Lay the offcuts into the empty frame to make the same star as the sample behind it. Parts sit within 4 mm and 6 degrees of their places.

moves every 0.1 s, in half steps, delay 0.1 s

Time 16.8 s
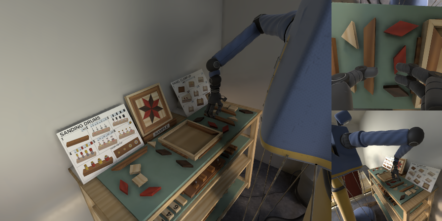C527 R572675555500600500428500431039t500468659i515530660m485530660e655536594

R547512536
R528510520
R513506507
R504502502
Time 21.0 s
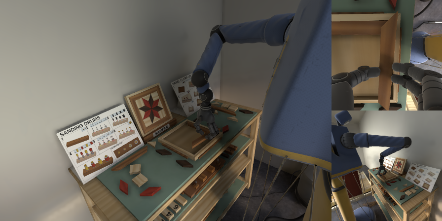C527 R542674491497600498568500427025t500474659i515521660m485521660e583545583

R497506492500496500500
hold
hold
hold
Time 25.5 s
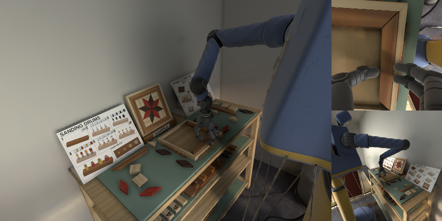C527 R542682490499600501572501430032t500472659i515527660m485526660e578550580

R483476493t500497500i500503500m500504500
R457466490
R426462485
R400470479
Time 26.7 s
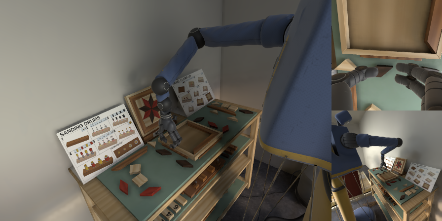C527 R484674479500600500572500430039t500469658i515530660m485530660e546542558

R375496475e440506435
R375498473e439506429
R377500475e439510423
R381502477e440510419
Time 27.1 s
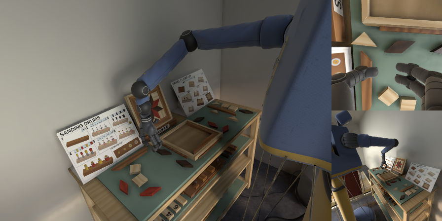C527 R458674474500600500572500430039t500469658i515530660m485530660e532543544

R390508478
R410512482
R432514486
R461510492
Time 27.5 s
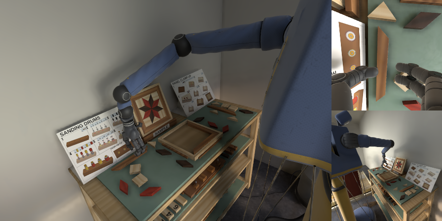C527 R436676470501600500571500430039t500469658i515530660m485530660e520545527

R482506496
hold
R500500498
hold
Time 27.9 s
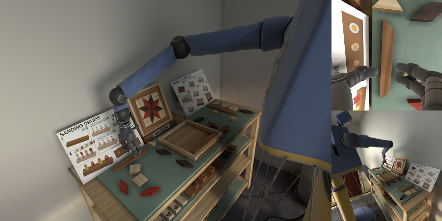C527 R432677470500600500571500430039t500469658i515530660m485530660e517547522

hold
R502518500
R504534502
R506540501
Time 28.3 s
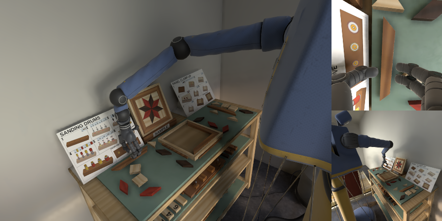C527 R432680470499600501571501430039t500469658i515530660m485530660e517548522

R504530498t500506500i500496500m500496500
R502518498t500507500i500489500m500489500
R500508498i500494500
Ri500495500m500495500
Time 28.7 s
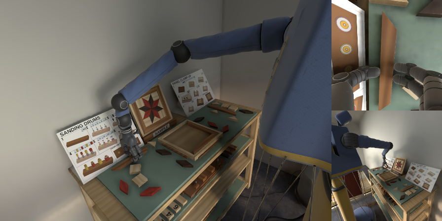C527 R433686470499600500571501430027t500474659i515524660m485524660e518553521

Rt500498499i500499499m500499499
Rt500501498i500497498m500497498
Rt500504497i500495498m500496498
Rt500504498i500496499
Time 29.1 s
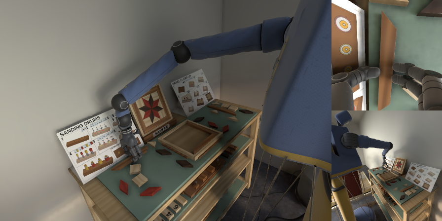C527 R433686470499600500571501430026t500473658i515522659m485522659e518553521

Rt500506498i500494499m500495499
R502496496i500494498m500494498
R502494496t500507497i500493498
R502482498t500508497m500493498
R502464500
R511444507
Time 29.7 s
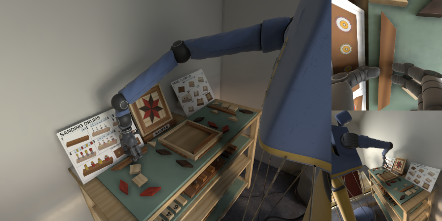C527 R433685470499600500571501430026t500473659i515521660m485521660e518552522

R528430520e516456539
R552436541e536454565
R574456561e550468582
R589478574e560480589
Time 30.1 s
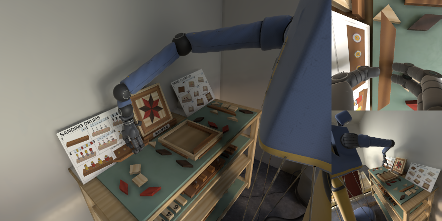C527 R438673475498600501571502430025t500473659i515521660m485521660e522543531

R595492578
R596496580
R598500579
R597498577
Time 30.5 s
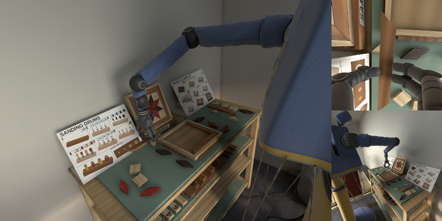C527 R457670491498600501572502430025t500473659i515521660m485521660e538539551

R597498577498500498500e592490580
R597498577e597490577
R596498580496498500500e603492575
R594506578e603500567
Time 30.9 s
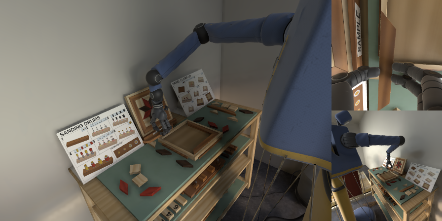C527 R478670508498600500572501430025t500473659i515521660m485521660e557537568

R585508571498500502500e598502557
R574516558e582506545
R556518543498500500500
R532514525
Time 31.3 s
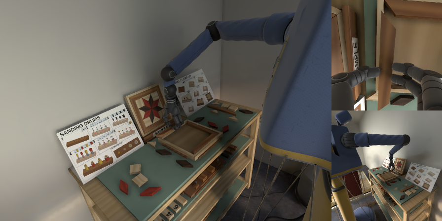C527 R496673524497600498572501431025t500473659i515521660m485521660e577537580

R517512510
R506506501
hold
R500498498
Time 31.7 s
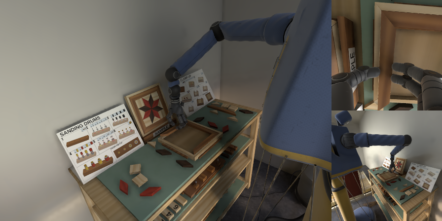C527 R500676528497600497572500431025t500473659i515521660m485521660e583539583

hold
hold
R502502498502502500500
R504506496
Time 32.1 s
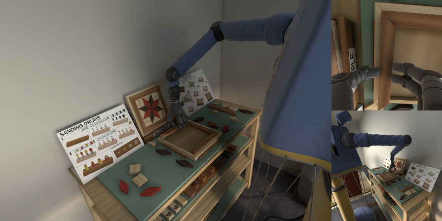C527 R500676528497600497572500431025t500473659i515521660m485521660e583539583

R504512496
R502512498
R505508508
R507502513
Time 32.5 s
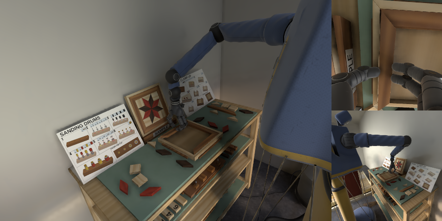C527 R501679528497600498572501430025t500473659i515521660m485521660e582540582

R507502511502500498500
R504506502504500496500
R500508496506500495500
R500508496
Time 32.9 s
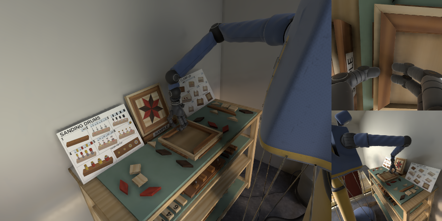C527 R502680530499600499572500430025t500473659i515521660m485521660e582541582

R500504498504500498500
R500500498t500507497i500495498m500495498
R498498498500500500500t500502499i500498499m500498499
Rt500499500i500501500m500501500
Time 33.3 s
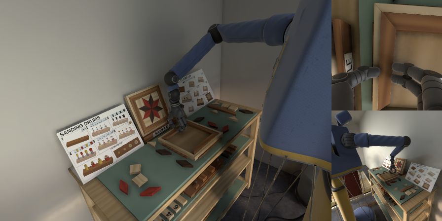C527 R501682530500600501572501430025t500473659i515521660m485521661e579542581

Rt500497500i500502500m500502500
R500496498t500496500i500504500m500504500
Rt500498500i500505500m500505500
Rt500501500i500503500
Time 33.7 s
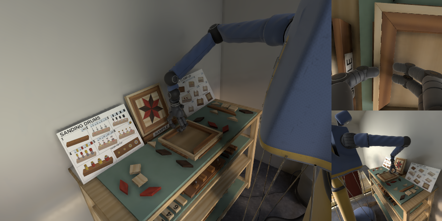C527 R501682530500600501572500430031t500470659i515524661m485524661e580542581

hold
hold
hold
R506486501500502500500m500500499
R515476507500508500500t500497499i500504499m500503499
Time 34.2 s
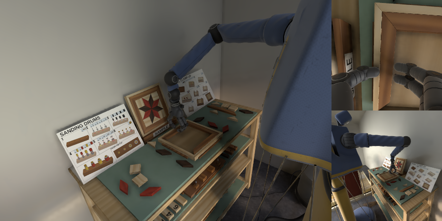C527 R501682530500600501572500430032t500472659i515526661m485527661e580542581

R538464523500518500500t500497500e546480522
R564462540500530500500t500497500i500503500m500503500e573476531
R588468556500542500500
R600480565500550500500
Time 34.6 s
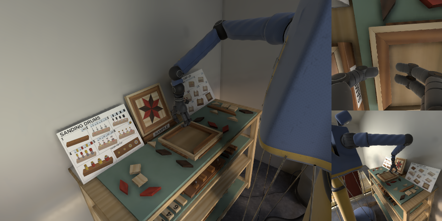C527 R511675537500600501559501419038t500469659i515529660m485530660e589538586

R609492570500552500500
R607498571500554500500e629502528
R605498571500554500500
R605496569500552498500
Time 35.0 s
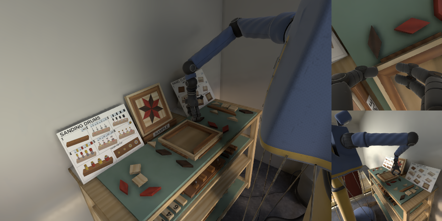C527 R533674552499600501524501403039t500469659i515530660m485530660e616537593

R609498568500552498500
R607498569500552500500e631498502
R607498571500552500500
R605496573500552500500
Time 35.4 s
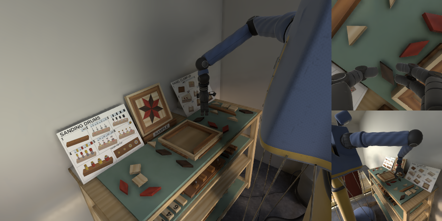C527 R555674567499600500486500401039t500469659i515530660m485530660e644537595

R607498571500554498500
R607500571502554498500
R603504567502550500500
R596508563502546500500e594498475
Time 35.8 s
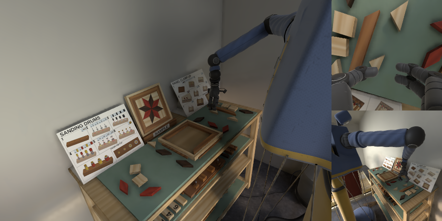C527 R578674583500600500449500414039t500469659i515530660m485530660e671538592

R579510551500540500500e570494479
R558510539500530500500e547500484
R534508521502518500500
R519506508502508498500
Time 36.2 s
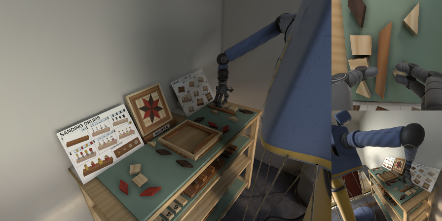C527 R593677593500600500429500430039t500469659i515530660m485530660e687537587

R504500502
R502498500
hold
hold
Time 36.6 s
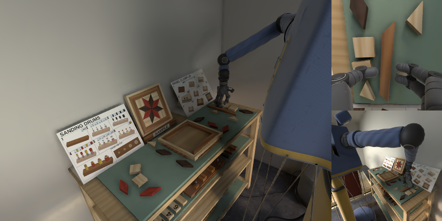C527 R595678594500600501427501431039t500469659i515530660m485530660e689537586

hold
hold
R498496496
hold
hold
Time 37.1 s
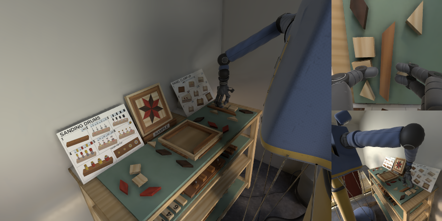C527 R594678594500600501427501431039t500469659i515530660m485530660e688537586

hold
R500516496
R499534494
R501538494
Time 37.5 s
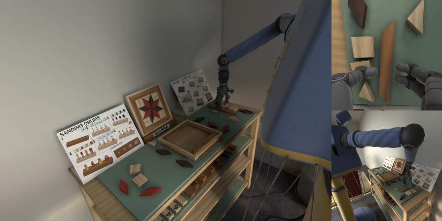C527 R594680594500600501427501431039t500469659i515530660m485530660e688538587

R502528498t500506500i500496500m500496500
R502518498t500507500i500489500m500489500
Ri500495500
R502500496t500498500i500495500m500495500
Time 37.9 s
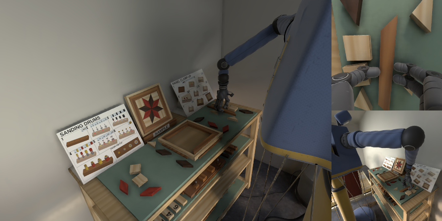C527 R594686594501600500427501431027t500474659i515523660m485524660e684539588

Rt500499499i500499499m500500499
Rt500501498i500497499m500499499
R500498498i500498499
R500496498t500503499i500497499m500497499
R500492498
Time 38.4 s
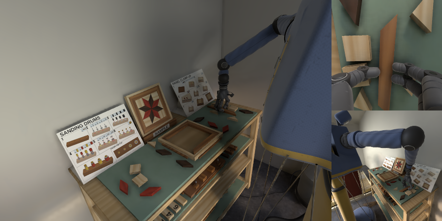C527 R594687594500600501427501431026t500473658i515522660m485522660e684540588

R500488496t500504499i500497499
R500472496i500496499m500497499
R495454492t500505498m500496499
R480436476t500506498i500495499
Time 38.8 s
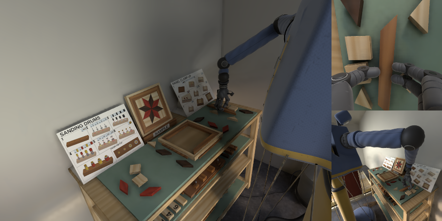C527 R594683594500600501428501431026t500473659i515521660m485521660e686539587

R462430453
R439446427t500507497i500494498m500494498e453490516
R419466409e424492525
R410484398t500508496i500493497e400500527
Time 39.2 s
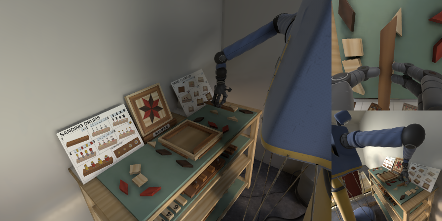C527 R585671583500600501427501431025t500473659i515521661m485521660e683537588

R412496396498498500500e392502524
R412498396t500509496i500492497m500493497
R412496396
R414496393
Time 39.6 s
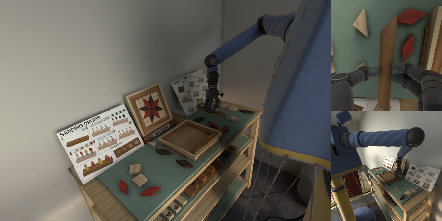C527 R565671562500600501428500431025t500473659i515521661m485521660e661537594

R412496394500498500500e366510504
R410496396e363508498
R410498396e363510491
R412498398e368512484
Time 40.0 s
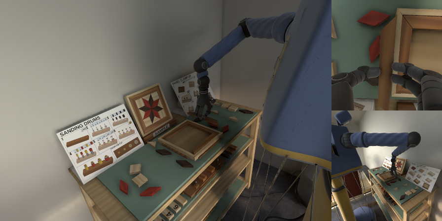C527 R547671540500600501428501430025t500473659i515521661m485521660e631539595

R412496398500498502500e367514474
R412496396500498504500e371512468
R412496396502498504500
R414498395
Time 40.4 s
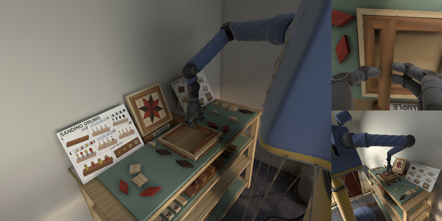C527 R528671519499600502429500430025t500473659i515521661m485521660e601541589

R414500395502498504500e377516447
R417506401e386516444
R423512409e398524441
R441516427e425524453
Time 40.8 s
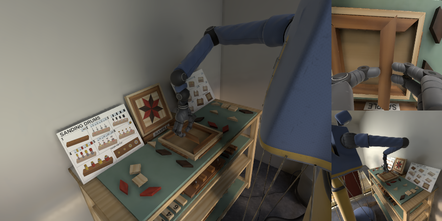C527 R510672498497600503430500429025t500473659i515521661m485521660e573544578

R459518448
R477514472
R491510487500500502500
hold
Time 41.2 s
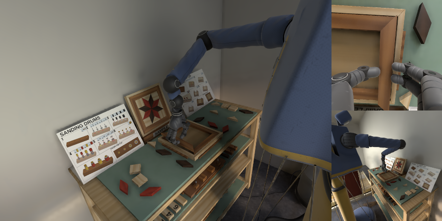C527 R502676489497600503430500429025t500473659i515521661m485521660e560549569

hold
hold
R500504496
R498508496500498500500
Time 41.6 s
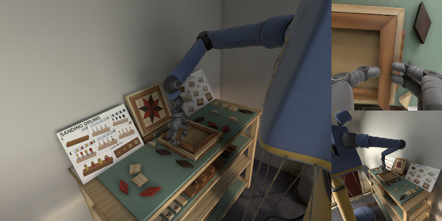C527 R501676489497600503430500429025t500473659i515521661m485521660e559549569

R500512496
R502512496
R507510487
R508504481
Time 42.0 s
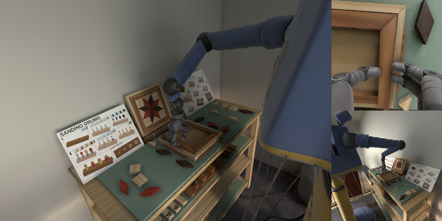C527 R501679488497600503430500428025t500473659i515521661m485521660e559551568

R507502485498500498500
R501504494
R502508496496500496500
R502508496496500496500
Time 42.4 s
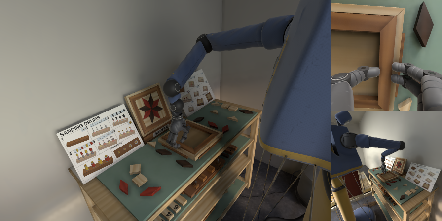C527 R502681486498600502430500428025t500473659i515521661m485521660e559553568

R500504496
R498500496t500507497i500494498m500495498
Rt500503499i500498499m500498499
Rt500499500i500501500m500501500
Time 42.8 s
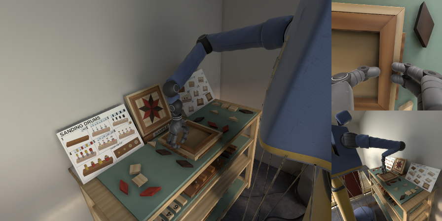C527 R502682486500600500430500428025t500473660i515520661m485520660e559554568

Rt500498500i500503500m500503500
R500498496t500496499i500504500m500505500
Ri500504500
Rt500500499i500504500m500503500
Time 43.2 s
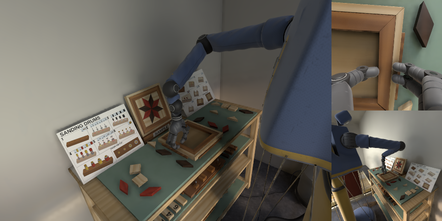C527 R502682486499600500430499428031t500470659i515523661m485524660e559554568

Rt500502500
Rt500503500
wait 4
R502498498
hold
hold
hold
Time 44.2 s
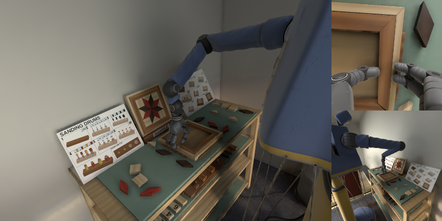C527 R502682486499600500430499428032t500472659i515526661m485526660e559554568

R506484501
R515468509t500496500i500504500m500504500e513476513
R535454531t500490503i500512505m500513505
R557450553t500488509i500514510m500515510
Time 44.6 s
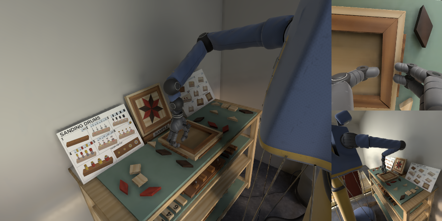C527 R504678488499600500430499428036t500470659i515529661m485528661e561552569

R579460573500498498500t500490510i500511509m500511509
R590474586e614472564
R597490590t500497503m500501502e624480559
R595496590t500496502e629486552
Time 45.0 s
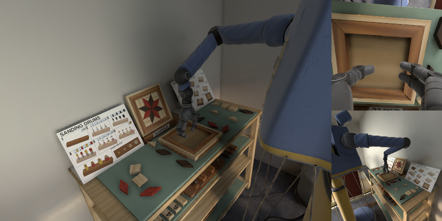C527 R520671505499600500431499428061t500458669i515542671m485542671e580545581

R594498588t500499500e637488548
R594498588502498500500t500502498
R596496588t500501499
R595498590
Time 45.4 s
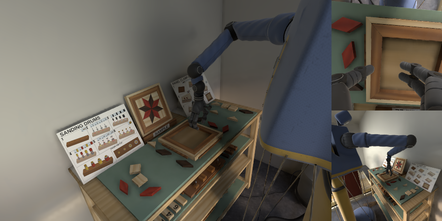C527 R540671524499600500432500427062t500458669i515542671m485542671e608542591

R595498590e652486518
R595498590e645484507
R594496588500498498500e651488500
R592496588e650492492
